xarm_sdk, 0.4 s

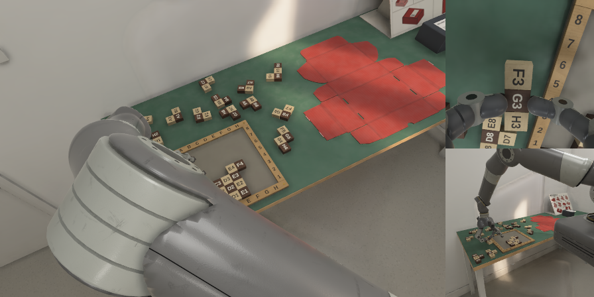R 607 355 58, 2 -2 -100, 33 -94 3, 21, tips 0 -26 159, 30 107 170, 0 19 161, -30 107 171. Base. Camera 199 199 775, 56 -4 -83, -25 -96 -12
arm.set_servo_cartesian([606.6, 354.7, 57.8, 178.5, -0.4, 19.3])
arm.set_gripper_position(118)
arm.move_thumb(0.0, -25.8, 158.7)
arm.move_index(30.3, 107.2, 170.0)
arm.move_middle(0.0, 18.6, 160.5)
arm.move_ring(-30.3, 106.6, 170.8)
base.move(0.0, 0.0, 0.0)

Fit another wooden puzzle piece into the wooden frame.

arm.set_servo_cartesian([607.3, 298.4, 67.1, 178.5, -0.2, 35.9])
arm.set_gripper_position(35)
arm.move_thumb(0.0, -17.9, 155.3)
arm.move_index(30.3, 99.3, 175.0)
arm.move_middle(0.0, 6.7, 154.7)
arm.move_ring(-30.3, 100.9, 174.0)
